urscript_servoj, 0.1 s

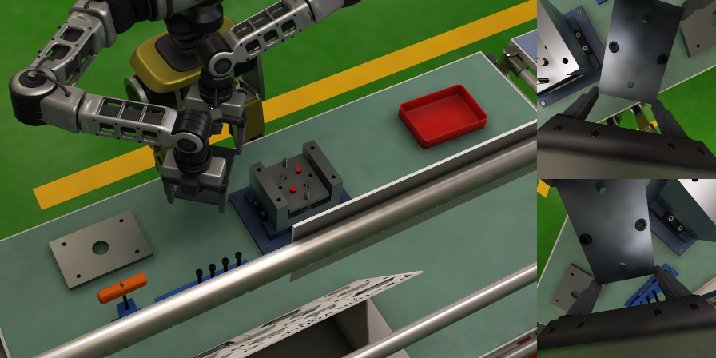R joints 103 56 -101 103 -83 88 -88, 445 -265 1050, 0 0 -100, 71 70 0, 92. L joints 109 -10 -102 92 -81 68 -125, 342 -161 1050, 16 -15 -98, -71 -71 0, 92. Torso joints 475. Base. Camera 1295 -699 2374, -49 35 -80, 56 83 2
servoj([1.7964, 0.9727, -1.7659, 1.7897, -1.4511, 1.5390, -1.5443]) # right
rq_move(42) # right
servoj([1.9110, -0.1720, -1.7747, 1.6019, -1.4211, 1.1809, -2.1750]) # left
rq_move(42) # left
set_torso([0.475])
set_base([0.000, 0.000, 0.0000])

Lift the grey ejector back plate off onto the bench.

servoj([1.7357, 1.0437, -1.7939, 1.8409, -1.5132, 1.4739, -1.5468]) # right
rq_move(66) # right
servoj([1.8635, -0.2388, -1.8345, 1.5825, -1.4763, 1.1169, -2.1244]) # left
rq_move(66) # left
